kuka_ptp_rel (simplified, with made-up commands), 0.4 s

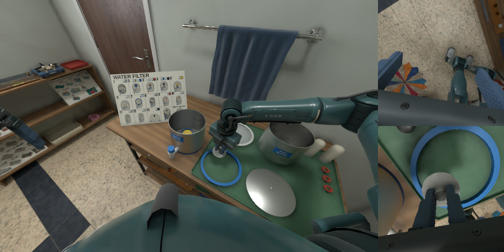R joints 85 48 -101 113 -100 77 122, 407 -187 109, 1 0 -100, -82 -57 -1, 17. L joints 108 84 -89 116 -80 106 -137, 351 398 305, 1 0 -100, 18 -98 0, 110. Torso joints 433. Base. Head -8 45. Camera 110 -12 564, 70 -10 -70, -14 -99 0

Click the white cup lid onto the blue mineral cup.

R: PTP_REL {A1 7.39, A2 -10.92, A3 5.76, A4 -12.77, A5 10.13, A6 8.12, A7 -3.17}
R: GRIP(0.0)
L: PTP_REL {A1 0.22, A2 -0.03, A3 -0.25, A4 -0.04, A5 0.01, A6 -0.03, A7 -0.02}
